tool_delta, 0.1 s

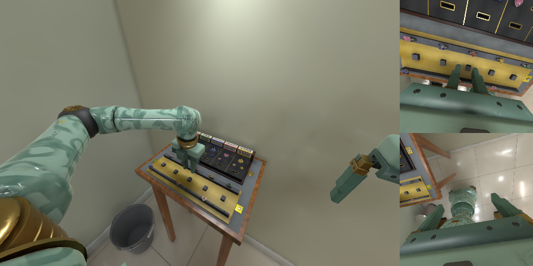R 294 221 104, 0 100 0, 84 0 -54, 110. L -41 396 355, 0 100 1, 84 0 -54, 26. Base. Head 32 34. Camera 435, 0 55 83, 100 0 0

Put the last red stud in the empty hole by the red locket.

R500500500500500500500 L457493503500499500500 B500500500
